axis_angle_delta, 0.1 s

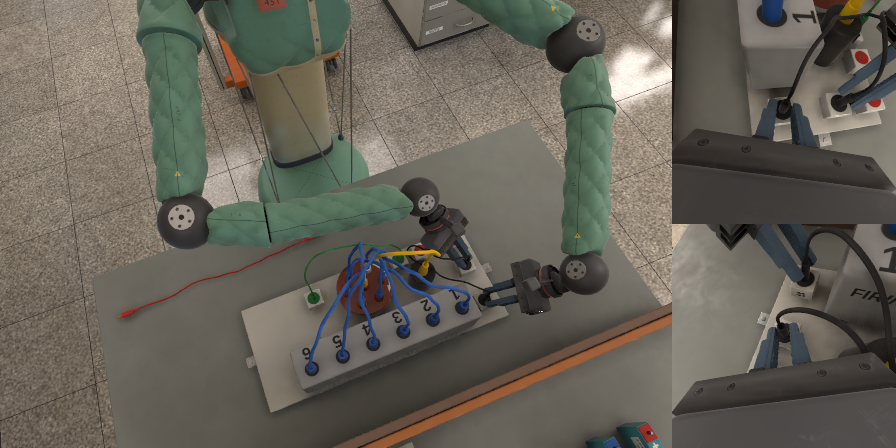R 810 185 921, 62 35 -70, 50 -87 0, 17. L 917 199 920, -23 -68 -70, -95 31 1, 20. Base. Camera 1082 -183 1952, -42 10 -90, 35 93 -6

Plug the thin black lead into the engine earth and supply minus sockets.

right position: -0.1 -0.1 0.0; rotation: -0.11 -0.96 -0.25 0.1; gripper: 2.6
left position: 0.0 0.0 0.1; rotation: 0.13 -0.94 0.33 0.3
base: 0.0 0.0 0.0
